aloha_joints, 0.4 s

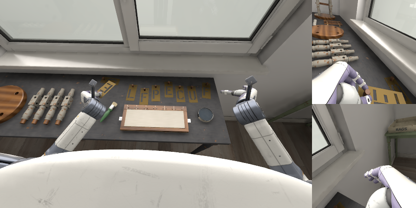R joints -9 41 -8 131 -11 -77 123, 498 -350 958, 74 20 -64, 26 -97 0, 96, tips 15 -12 123, 21 106 124, 4 106 125, -13 107 122, -28 104 102. L joints -9 35 -14 120 -22 -77 131, 492 363 873, 73 -7 -68, -10 -99 0, 3, tips 14 -33 124, 16 -57 125, 7 -45 63, -10 -42 56, -22 -42 51. Torso joints 745. Base. Head 4 60. Camera 116 5 1439, 50 4 -87, 7 -100 0
[-0.165, 0.605, -0.248, 2.098, -0.391, -1.337, 2.281, 0.03, 0.014, -0.033, 0.124, 0.016, -0.057, 0.125, 0.007, -0.045, 0.063, -0.010, -0.042, 0.056, -0.022, -0.042, 0.051, -0.155, 0.718, -0.141, 2.289, -0.183, -1.338, 2.146, 1.00, 0.015, -0.012, 0.123, 0.021, 0.106, 0.124, 0.004, 0.106, 0.125, -0.013, 0.107, 0.122, -0.028, 0.104, 0.102, 0.745, 0.000, 0.000, 0.000, 0.071, 1.048]

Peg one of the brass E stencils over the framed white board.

[-0.228, 0.718, -0.278, 2.150, -0.282, -1.108, 2.207, 0.00, 0.016, -0.046, 0.120, 0.018, -0.044, 0.121, 0.007, -0.045, 0.063, -0.011, -0.042, 0.057, -0.022, -0.042, 0.051, -0.155, 0.717, -0.142, 2.288, -0.184, -1.338, 2.146, 1.00, 0.015, -0.012, 0.123, 0.021, 0.106, 0.124, 0.004, 0.106, 0.125, -0.013, 0.107, 0.122, -0.028, 0.104, 0.102, 0.745, 0.000, 0.000, 0.000, 0.071, 1.048]
